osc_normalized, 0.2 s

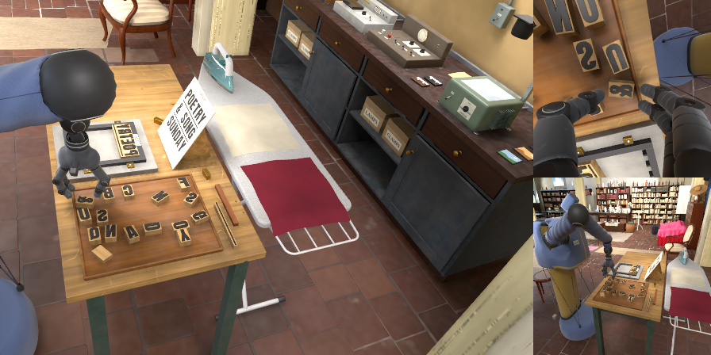R 522 -118 927, 0 0 -100, -94 33 0, 57, tips 0 -41 177, 15 39 178, -15 39 178. Base. Camera 507 -1172 1917, 40 65 -64, 91 -37 18

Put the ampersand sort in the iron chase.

[0.000, 0.000, -0.031, 0.004, 0.000, -0.028, 0.24, 0.000, 0.000, 0.000, 0.000, 0.000, 0.000, 0.000, 0.000, 0.000, 0.000, 0.000, 0.000]
